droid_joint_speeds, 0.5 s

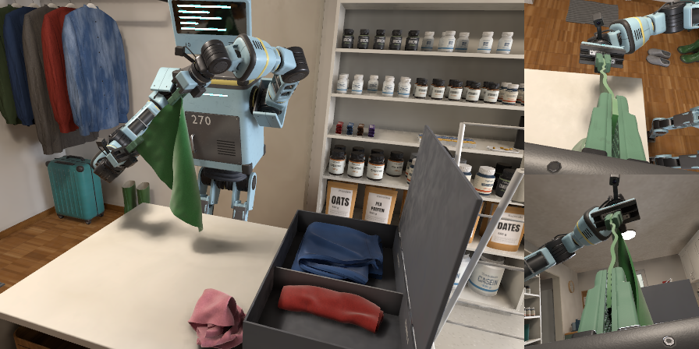R joints 55 27 -54 76 6 63 -116, 507 -60 1161, 0 76 65, 100 -1 1, 3. L joints 136 29 -119 72 -12 70 -70, 513 77 1303, -10 -75 -65, -99 13 -1, 3. Torso joints 507. Base. Camera 1455 673 1467, -89 -28 -35, -31 95 4

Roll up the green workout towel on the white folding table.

[0.35, 0.31, -0.20, 0.08, -0.21, -0.17, 0.37, 1.00, -0.25, 0.28, 0.09, 0.24, 0.24, -0.46, -0.18, 0.99, 0.000, 0.000, 0.000, 0.000]
